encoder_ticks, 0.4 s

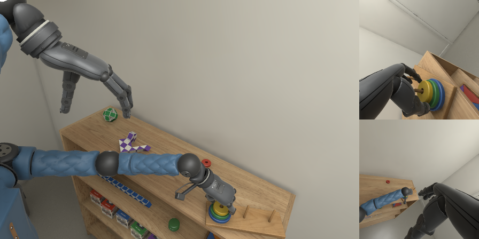R joints 161 -24 -76 11 -88 113 -142, 409 68 484, 3 0 -100, 100 0 3, 96, tips 17 -13 122, 29 106 123, 6 107 125, -18 107 121. L joints 87 4 -46 48 37 -68 -15, 771 86 65, 32 26 -91, -76 65 -8, 34, tips 17 -11 124, 27 -80 126, 6 -45 64, -14 -43 57. Torso joints 317. Camera 482 -347 724, 20 81 -55, 98 -19 8
3876,1779,1181,2173,1043,3333,431,96,17,-13,122,29,106,123,6,107,125,-18,107,121,3037,2089,1519,2599,2471,1278,1878,34,17,-11,124,27,-80,126,6,-45,64,-14,-43,57,317

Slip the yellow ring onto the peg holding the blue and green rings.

3876,1779,1181,2173,1043,3333,431,96,17,-13,122,29,106,124,6,107,125,-18,107,121,3037,2089,1519,2599,2471,1277,1878,40,18,-7,124,27,-83,125,6,-45,66,-14,-42,59,317
